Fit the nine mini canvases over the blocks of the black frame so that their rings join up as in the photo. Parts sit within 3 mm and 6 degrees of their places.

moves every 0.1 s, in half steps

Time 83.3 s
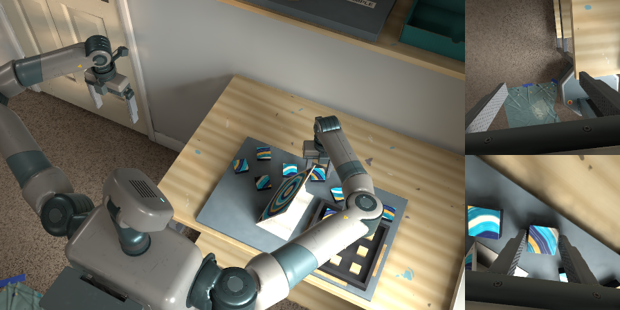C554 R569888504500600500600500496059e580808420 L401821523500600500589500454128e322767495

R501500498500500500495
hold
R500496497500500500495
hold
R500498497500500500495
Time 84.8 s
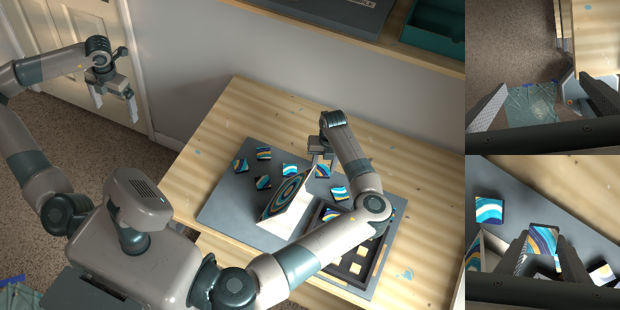C554 R572875499501600500600499492049e585801415 L401821523500600500589500454128e322767495

R564470398499524502500
R570482384499526502500
R576494374499526502500e550494384
R577504369499528502500e544496379
R578512368500526500500e537498374
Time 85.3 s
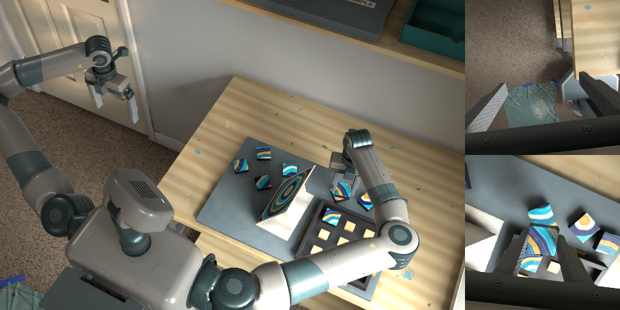C554 R587872475500600500596500474049e596799391 L401821523500600500589500454128e322768495

R575518371500526500500
R569522379500524500500
R562524391500522500500
R551520408500518500500
R540518427500514500500
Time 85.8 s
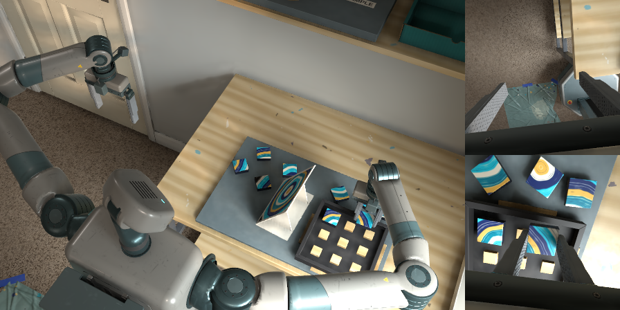C554 R602876450500600500590500457049e601800365 L401821523500600500589500454128e322768495

R525510453
hold
hold
hold
R498512499498502499500
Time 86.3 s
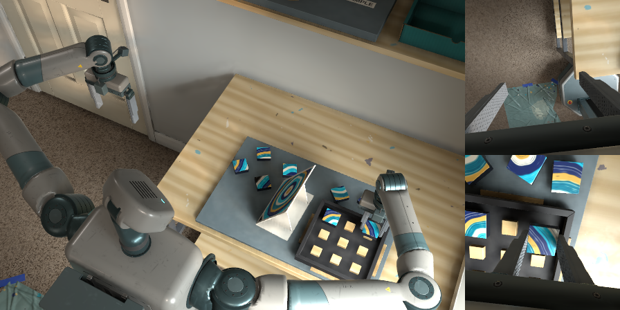C554 R605878445500600500589500454049e601800360 L401821523500600500589500454128e322767495

R498524499
R498530499
R498528499
R498520499
R498516499
